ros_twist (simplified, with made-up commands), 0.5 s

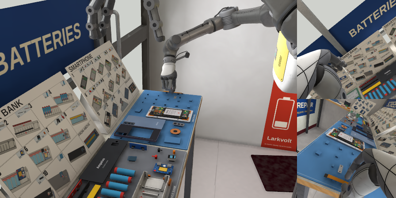R 545 -279 875, -17 5 -98, 10 99 3, 3, tips 17 37 122, 19 65 124, 7 47 80, -11 43 72. L 483 505 1346, 0 0 -100, -100 0 0, 104, tips 9 10 133, 25 -112 135, 6 -113 135, -11 -113 131. Base. Camera 299 1016 1464, 25 -87 -43, -96 -27 -1

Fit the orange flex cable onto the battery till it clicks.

right_twist: {linear: {x: 0.000, y: 0.000, z: 0.000}, angular: {x: 0.00, y: 0.00, z: 0.00}}
right_gripper: {position: 0.000}
right_thumb: {thumb_x: 0.004, thumb_y: 0.017, thumb_z: 0.000}
right_index: {index_x: 0.003, index_y: -0.019, index_z: -0.002}
right_middle: {middle_x: 0.000, middle_y: 0.000, middle_z: 0.000}
right_ring: {ring_x: 0.000, ring_y: 0.000, ring_z: 0.000}
left_twist: {linear: {x: 0.000, y: 0.000, z: 0.000}, angular: {x: 0.00, y: 0.00, z: 0.00}}
left_gripper: {position: 0.104}
left_thumb: {thumb_x: 0.000, thumb_y: 0.000, thumb_z: 0.000}
left_index: {index_x: 0.000, index_y: 0.000, index_z: 0.000}
left_middle: {middle_x: 0.000, middle_y: 0.000, middle_z: 0.000}
left_ring: {ring_x: 0.000, ring_y: 0.000, ring_z: 0.000}
cmd_vel: {linear: {x: 0.000, y: 0.000}, angular: {z: 0.000}}
